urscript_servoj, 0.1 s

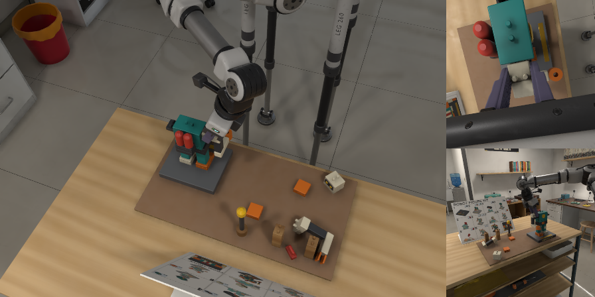R joints 47 116 -91 104 -79 102 144, 717 -23 186, 1 -41 -91, -100 -1 -1, 27. Torso joints 640. Base. Camera 1264 283 1025, -51 -25 -82, -39 92 -5
servoj([0.8151, 2.0238, -1.5884, 1.8200, -1.3791, 1.7889, 2.5191])
rq_move(191)
set_torso([0.640])
set_base([0.000, 0.000, 0.0000])

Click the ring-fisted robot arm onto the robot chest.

servoj([0.8204, 2.0209, -1.5944, 1.8291, -1.3844, 1.7806, 2.5224])
rq_move(156)
set_base([0.000, 0.000, -0.0002])
